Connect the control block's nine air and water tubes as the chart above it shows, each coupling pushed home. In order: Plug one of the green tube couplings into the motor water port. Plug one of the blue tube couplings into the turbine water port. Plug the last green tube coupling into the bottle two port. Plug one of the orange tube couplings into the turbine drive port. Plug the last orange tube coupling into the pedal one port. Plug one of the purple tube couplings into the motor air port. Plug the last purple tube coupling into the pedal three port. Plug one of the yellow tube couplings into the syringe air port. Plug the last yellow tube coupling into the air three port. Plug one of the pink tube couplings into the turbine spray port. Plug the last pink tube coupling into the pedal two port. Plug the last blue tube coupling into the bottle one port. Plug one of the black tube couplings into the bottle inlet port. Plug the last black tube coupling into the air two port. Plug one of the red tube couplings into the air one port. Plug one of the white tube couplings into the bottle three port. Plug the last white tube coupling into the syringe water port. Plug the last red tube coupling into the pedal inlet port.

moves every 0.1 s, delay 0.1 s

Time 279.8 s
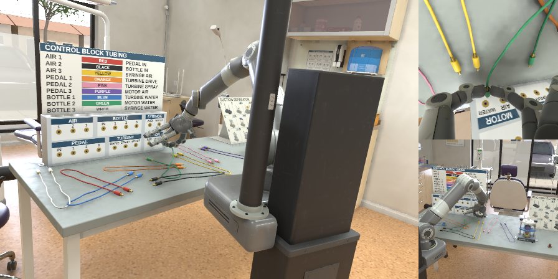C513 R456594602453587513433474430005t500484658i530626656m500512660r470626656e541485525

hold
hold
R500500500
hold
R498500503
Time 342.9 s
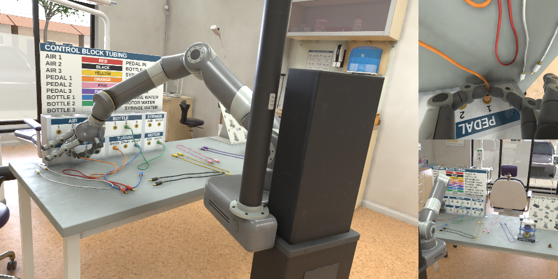C513 R372597538452587513434474430000t500486657i530613666m500509660r470610669e491493506

Ri500511492r500506496
Ri500512491r500506496
Ri500512490r500506496
Ri500506495r500506496
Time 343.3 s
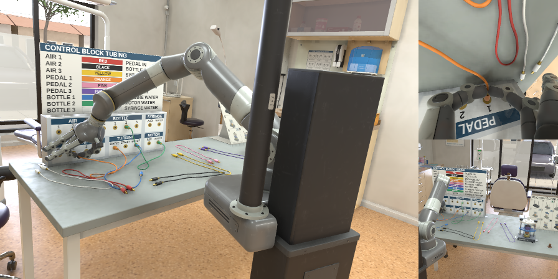C513 R372597538452587513434474430000t500486657i530620661m500509660r470611668e491493506

Ri500505495r500506496
Ri500505495r500506496
Ri500505495r500505496
hold
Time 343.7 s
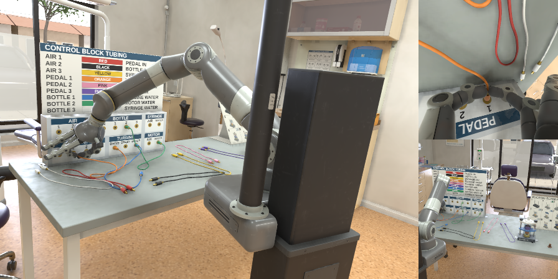C513 R372597538452587513434474430000t500486657i530621660m500509660r470617664e491493506

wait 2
R499499501
R499499502
R498499504500500500500
R496499507
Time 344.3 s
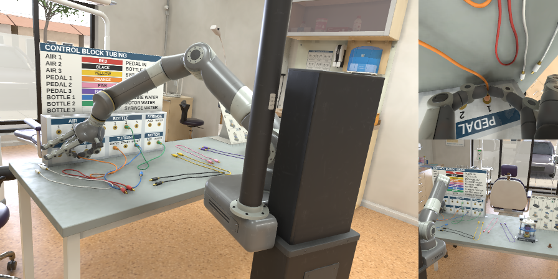C513 R372597538453587513434474430000t500486657i530622660m500509660r470618663e490493506

R495499509
R494499510
R493499511i500505495r500505495
R493499511
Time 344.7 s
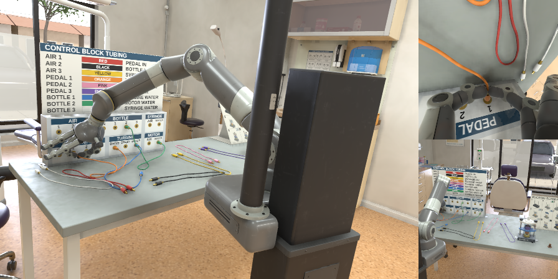C513 R372597539453587512434474430000t500486657i530622660m500510659r470619662e490494506

R493498511r500505495
hold
hold
hold
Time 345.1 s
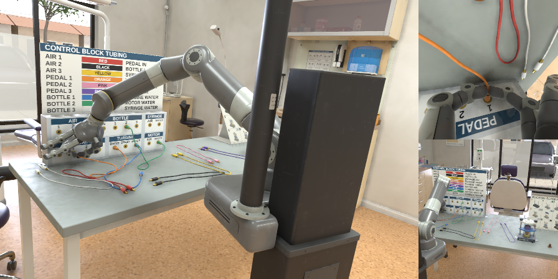C513 R371597540453587513434474430000t500487657i530622660m500510659r470618662e490495506

R497499507
R498500504
R499500502
R500501500
hold
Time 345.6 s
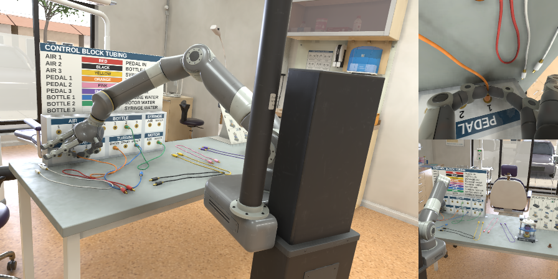C513 R371597539452587513434474430000t500486657i530622660m500510659r470618662e490494506

hold
Rt500496501i500503497m500498498r500506494
Rt500489501m500514500
Rt500487501m500516500
